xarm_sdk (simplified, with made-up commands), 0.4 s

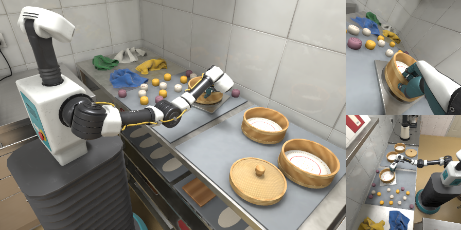R 704 -142 102, 15 28 -95, 51 80 32, 0, tips 17 38 123, 22 56 125, 3 50 124, -12 48 121, -27 51 109. Base. Camera -227 -793 759, 59 57 -58, 70 -71 1
arm.set_servo_cartesian([703.9, -142.1, 102.3, 161.6, -1.3, 147.7])
arm.set_gripper_position(0)
arm.move_thumb(17.1, 38.1, 123.2)
arm.move_index(22.0, 56.0, 125.3)
arm.move_middle(3.1, 49.9, 124.0)
arm.move_ring(-12.1, 48.3, 120.7)
arm.move_little(-27.1, 50.8, 109.0)
base.move(0.0, 0.0, 0.0)

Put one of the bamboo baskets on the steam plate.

arm.set_servo_cartesian([703.7, -141.6, 92.6, 161.5, -1.2, 147.7])
arm.move_thumb(9.4, 69.2, 106.3)
arm.move_index(19.1, 33.5, 114.3)
arm.move_middle(4.6, 41.5, 119.0)
arm.move_ring(-11.7, 44.8, 118.8)
arm.move_little(-25.6, 48.3, 108.1)
base.move(0.2, 0.1, 0.0)
